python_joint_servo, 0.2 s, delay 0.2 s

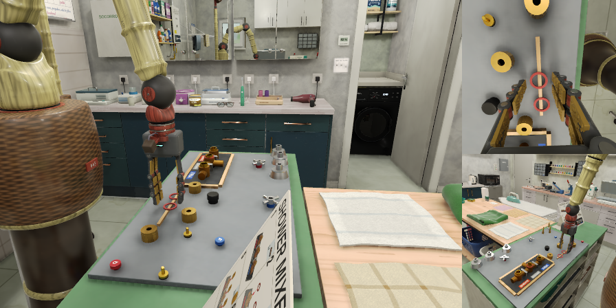R joints 14 27 37 100 0 15 -104, 499 -120 935, 0 0 -100, -100 0 0, 50. Torso joints 412. Base. Camera 778 -817 1307, -14 93 -33, 99 14 -2
arm.servo_j([0.250, 0.479, 0.643, 1.740, -0.007, 0.270, -1.814])
arm.gripper.move(0.050)
torso.move(0.412)
base.move(0.000, 0.000, 0.000)

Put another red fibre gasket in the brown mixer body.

arm.servo_j([0.250, 0.494, 0.648, 1.730, -0.009, 0.261, -1.813])
